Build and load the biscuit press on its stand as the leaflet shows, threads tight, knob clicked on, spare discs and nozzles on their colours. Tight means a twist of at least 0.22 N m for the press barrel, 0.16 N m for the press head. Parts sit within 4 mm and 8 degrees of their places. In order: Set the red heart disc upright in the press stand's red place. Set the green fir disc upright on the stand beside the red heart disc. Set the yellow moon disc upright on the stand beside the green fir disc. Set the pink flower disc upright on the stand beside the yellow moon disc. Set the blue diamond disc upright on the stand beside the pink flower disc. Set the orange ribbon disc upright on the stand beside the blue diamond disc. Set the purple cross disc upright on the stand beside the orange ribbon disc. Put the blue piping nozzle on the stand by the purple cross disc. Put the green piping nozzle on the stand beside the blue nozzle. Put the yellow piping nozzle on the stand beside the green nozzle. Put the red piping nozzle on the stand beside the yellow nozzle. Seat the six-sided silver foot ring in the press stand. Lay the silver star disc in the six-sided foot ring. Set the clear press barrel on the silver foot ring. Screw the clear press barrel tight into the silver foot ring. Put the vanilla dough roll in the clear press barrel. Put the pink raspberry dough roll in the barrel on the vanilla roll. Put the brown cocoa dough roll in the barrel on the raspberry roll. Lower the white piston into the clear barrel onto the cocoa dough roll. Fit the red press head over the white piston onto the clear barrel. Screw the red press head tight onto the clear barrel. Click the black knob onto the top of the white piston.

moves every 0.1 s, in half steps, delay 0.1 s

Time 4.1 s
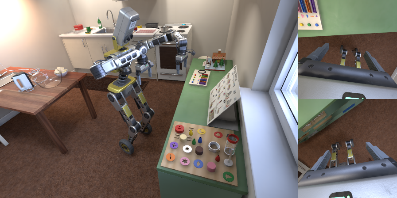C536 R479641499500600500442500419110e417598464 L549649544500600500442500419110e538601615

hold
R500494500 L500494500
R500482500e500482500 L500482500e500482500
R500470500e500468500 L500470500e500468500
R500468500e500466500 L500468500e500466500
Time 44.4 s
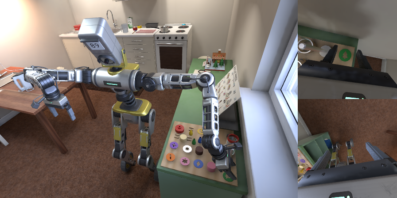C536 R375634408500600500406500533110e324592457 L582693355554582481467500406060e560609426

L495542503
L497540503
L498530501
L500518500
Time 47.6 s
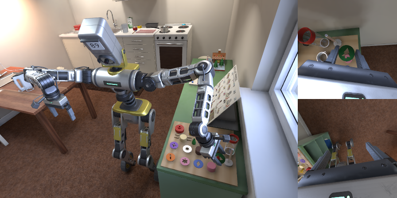C536 R375634408500600500406500533110e324592457 L568677363553584488446523419050e558595429

L460432524523522498500
L472448519517516499500
L482468511513510500500
L493486504506504500500
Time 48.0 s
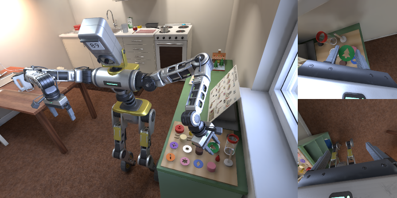C536 R375634408500600500406500533110e324592457 L560663368554584494436536432050e556587432

L498496501
hold
L500500500
B499500500
B495500500
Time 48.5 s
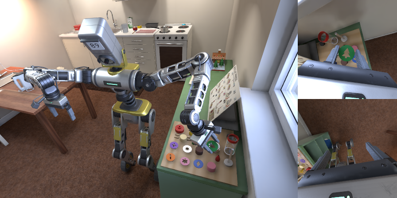C536 R375634408500600500406500533110e324592457 L559661369554584495435538434050e555586432

B486500500
B476500501
B466500501
B457500501
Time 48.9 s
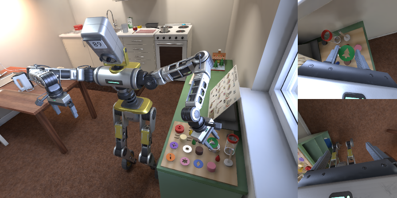C536 R378634414500600500406500533110e326592462 L562661376554584495435538434050e557586438

B450500501
B444500501
B438500501
B434500501
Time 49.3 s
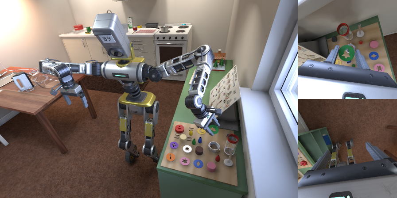C536 R385634435500600500406500533110e333592481 L569661397554584495435538434050e564586458

B432500502
B432500502
B432500502
B434500501
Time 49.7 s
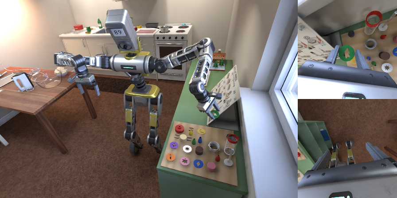C536 R395634463500600500405500532110e342592508 L580661426554584496435538434050e574586486

B438500501
B443500501
B449500501
B457500501
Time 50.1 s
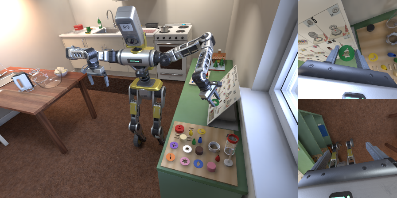C536 R404634488500600500405500532110e351592534 L589661451554584496436538434050e583586512

B465500501
B474500501
B484500500
B493500500
